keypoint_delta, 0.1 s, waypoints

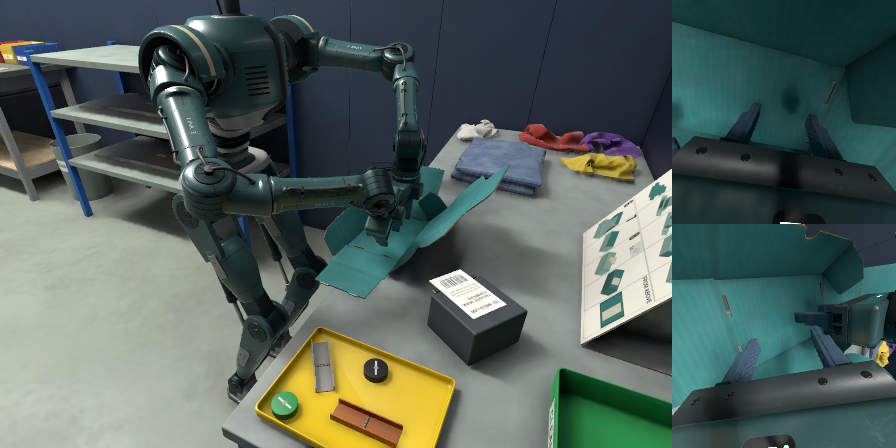R 122 483 811, 22 76 61, 33 -65 69, 71. L 171 526 916, 0 100 0, 51 0 86, 63. Base. Camera 1341, 0 50 86, 100 0 0

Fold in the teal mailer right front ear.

R424444518549472503515552425 L499508499504499506500501498 B500500500
